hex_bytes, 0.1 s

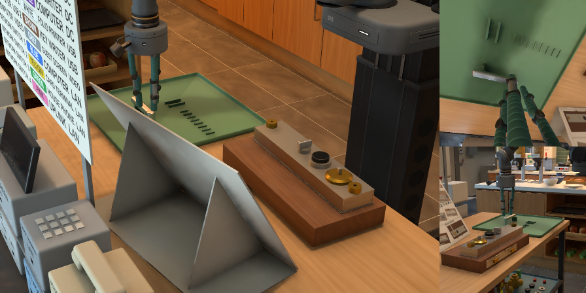R -168 676 1436, 0 100 0, 100 0 -1, 35. Camera 1567, 0 49 87, 100 -1 0

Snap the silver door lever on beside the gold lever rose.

7FF7FF806800800800BA3
